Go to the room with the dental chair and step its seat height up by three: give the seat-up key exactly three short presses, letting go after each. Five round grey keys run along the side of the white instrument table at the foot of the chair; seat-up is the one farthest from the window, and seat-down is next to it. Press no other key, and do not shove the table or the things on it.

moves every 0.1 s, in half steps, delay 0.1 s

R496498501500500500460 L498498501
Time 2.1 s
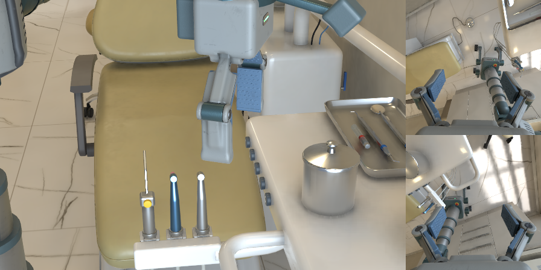C527 R506571382499600500468500405096e428532371 L543560513500600500468500405096e490519573

R495506525500496494460
R493518561498492486460
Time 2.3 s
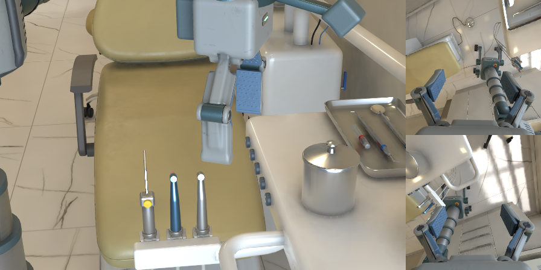C527 R506572384501600500469501405080e427532371 L543560513500600500468500405096e490519572

R487526584496490482460
R487526590498488482460
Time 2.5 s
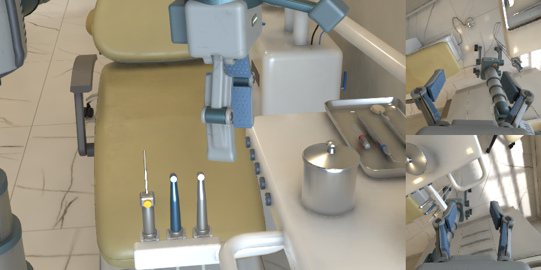C527 R505575393508600498473501404040e425532369 L543560513500600500468500405096e490519572

R490526592500488481460e495500497 L497496503
R489528590500488481500
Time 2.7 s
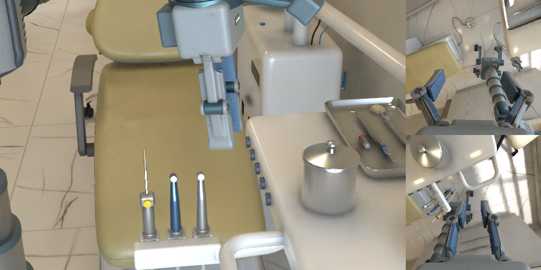C527 R504578403515599498477502403009e424532369 L543560513500600500468500405096e490519572

R489528590498488482500
R489528590498488482500
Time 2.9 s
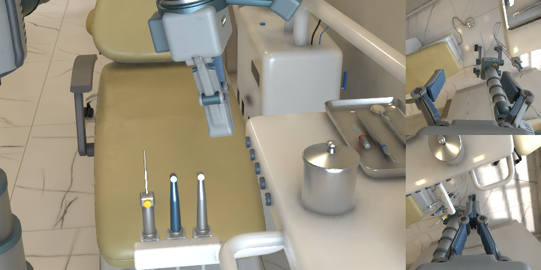C527 R503582413522598498482502402000e424532369 L543559513500600500468500405096e490519572

R489528590500486481500
R487528590500486481500e522494516
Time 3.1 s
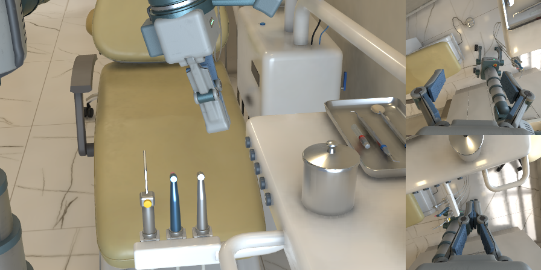C527 R502585423529596499487503401000e426532370 L543559513500600500468500405096e490519572

R487528590500488481500
R489528590498488480500
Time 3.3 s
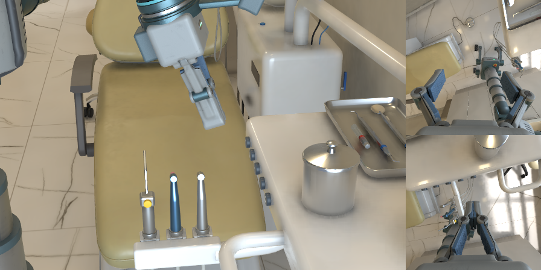C527 R501589433536593500492503400000e429531372 L543559513500600500468500405096e490519572

R489528590498488480500
R487528590500488481500
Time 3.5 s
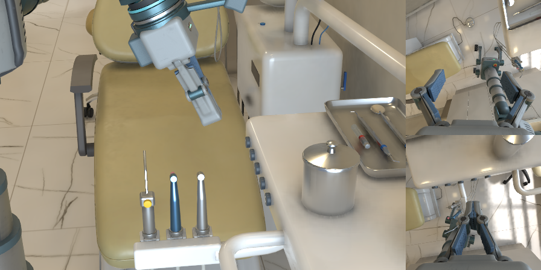C527 R500592443543590500496502400000e434530376 L543560513500600500468500405096e490519572

R489528588500488481500e547494546
R489528588498486482500
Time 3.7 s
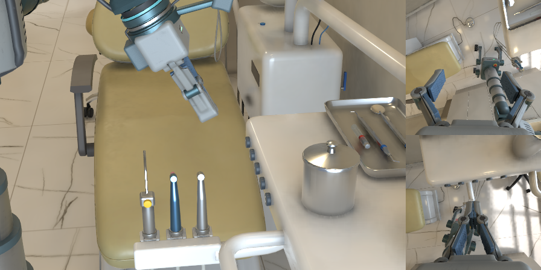C527 R499596452549587502501501400000e439529381 L543560513500600500468500405096e490519572

R489522575499488484500
R491516558500492487500
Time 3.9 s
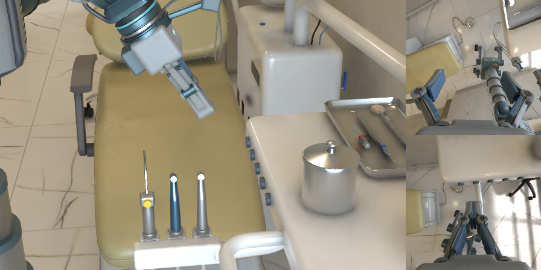C527 R498599461555584503506500400000e444529387 L543560513500600500468500405096e490519572

R493508532500496494500
R495500510501498497500
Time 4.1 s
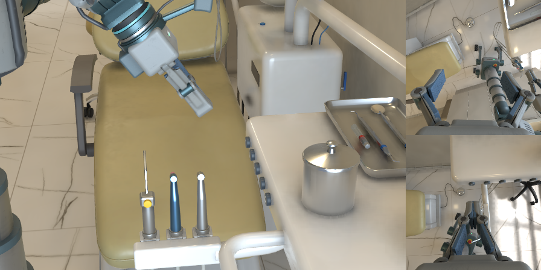C527 R498600465557582504507500400000e447529390 L543560513500600500468500405096e490519572

hold
hold
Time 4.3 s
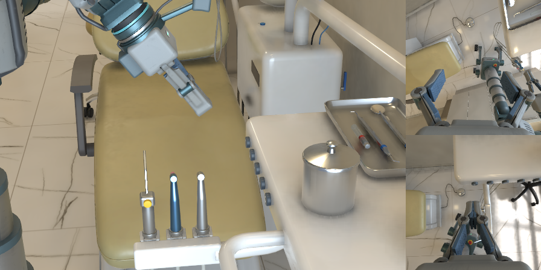C527 R498600466557582504507500400000e447529390 L543560513500600500468500405096e490519572

hold
hold
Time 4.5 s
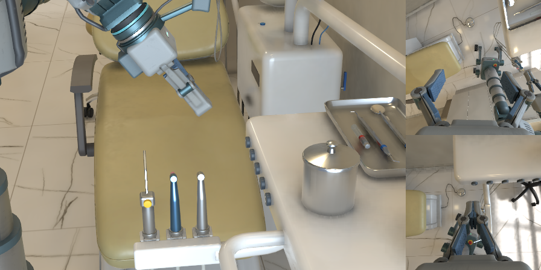C527 R498600466557582505508500400000e447529390 L543560513500600500468500405096e490519572

hold
R497496497
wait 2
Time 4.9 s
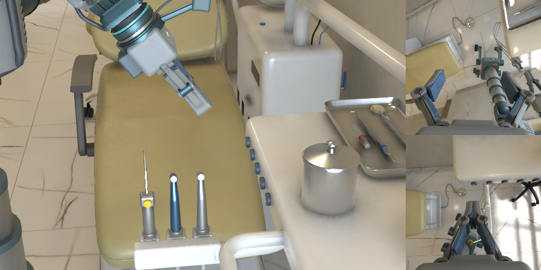C527 R498600465557582505508500400000e447529390 L543560513500600500468500405096e490519572

R499502498
R510528499499498498500
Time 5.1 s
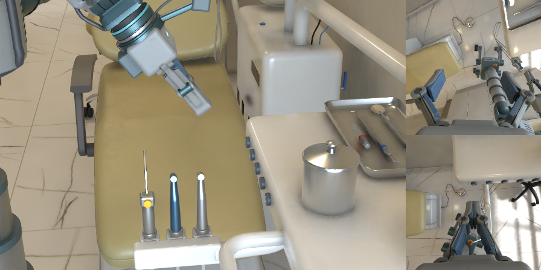C527 R498600465557582505508500400000e447529390 L543560513500600500468500405096e490519572

R521554499499496498500
R531564498e528538510
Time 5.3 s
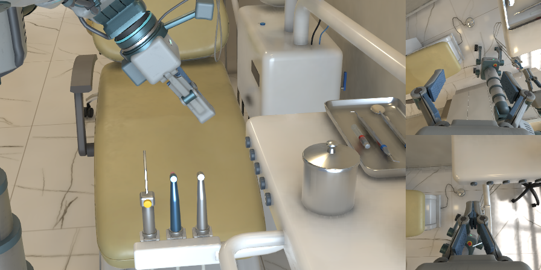C527 R500607465557582505509500400000e450534390 L543560513500600500468500405096e490519572

R537558498e527536512
R530536501500500500500e521534508
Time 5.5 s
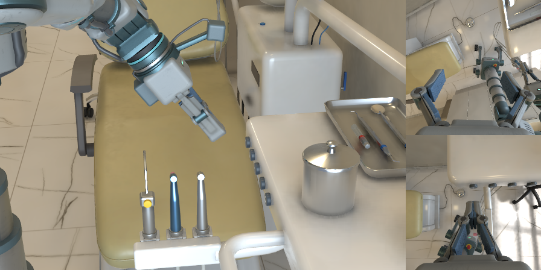C527 R505614465557582505509500400000e453537392 L543560513500600500468500405096e490519572

R521516499e513520506
R521502499
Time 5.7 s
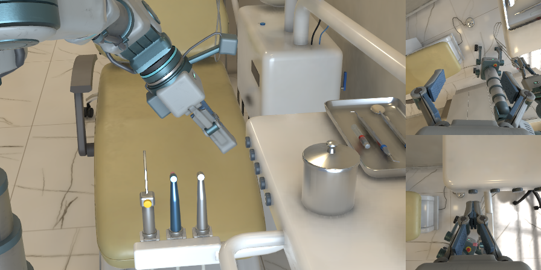C527 R508616465557582505509500400000e454539392 L543560513500600500468500405096e490519572

R521498501
R513496500
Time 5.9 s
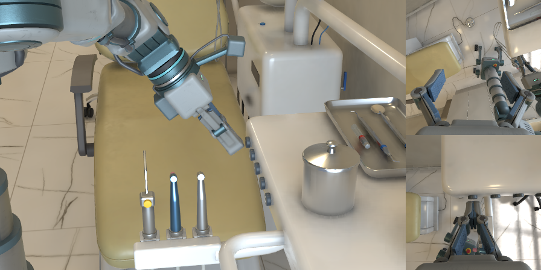C527 R511616466557582505509500400000e455540393 L543560513500600500468500405096e490519572

R500496500
R489496497
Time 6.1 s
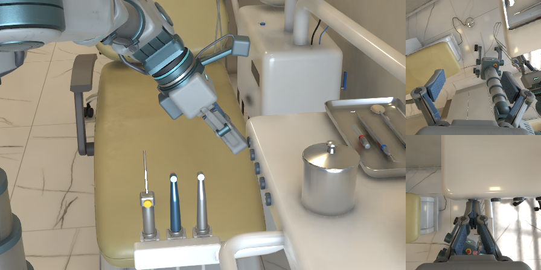C527 R511616466557582505509500400000e455540393 L543559513500600500468500405096e490519572

R478496497
R482496497
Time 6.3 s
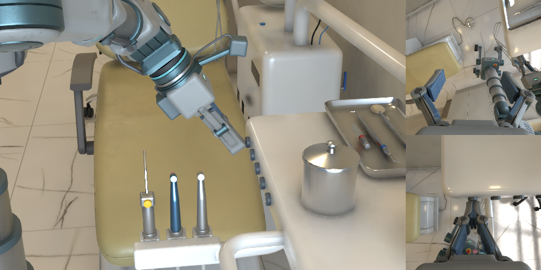C527 R509616465557582505509500400000e454540392 L543560513500600500468500405096e490519572

R493498498
R508498499
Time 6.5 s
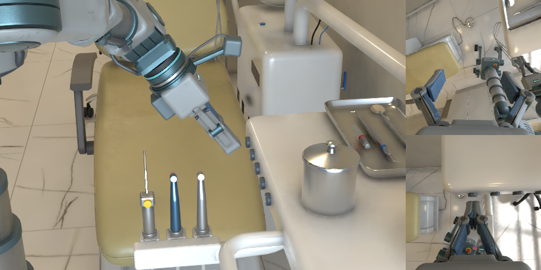C527 R508616465557582505509500400000e454540392 L543560513500600500468500405096e490519572

R520498502
R513496502
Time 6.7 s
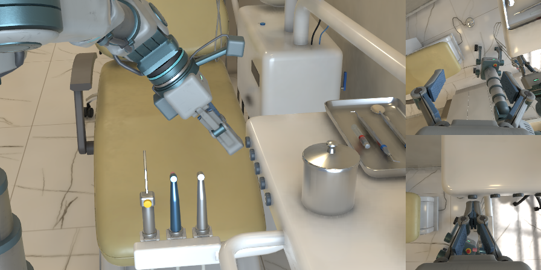C527 R511616465557582505509500400000e455540393 L543560513500600500468500405096e490519572

R500496500
R489496497
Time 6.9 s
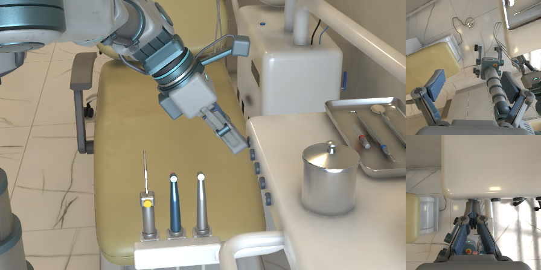C527 R511616466557582505509500400000e455540393 L543560513500600500468500405096e490519572

R480496496
R482496497
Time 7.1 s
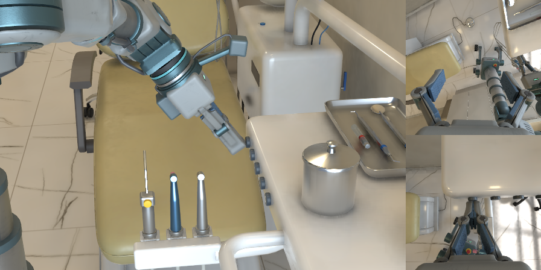C527 R509616465557582505509500400000e454540392 L543560513500600500468500405096e490519572

R493498498
R508498499
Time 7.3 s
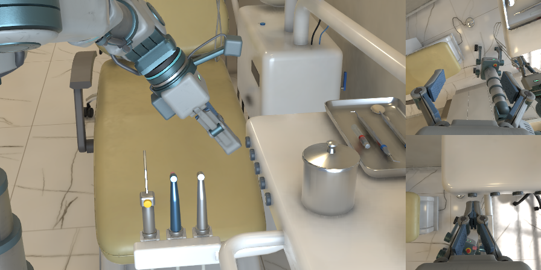C527 R508616465557582505509500400000e454540392 L543560513500600500468500405096e490519572

R518498503
R513498502
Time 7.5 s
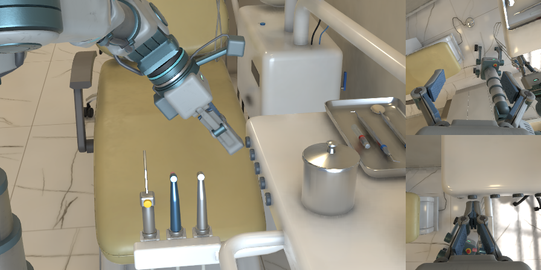C527 R511616466557582505509500400000e455540393 L543560513500600500468500405096e490519572

R500496500
R484496497
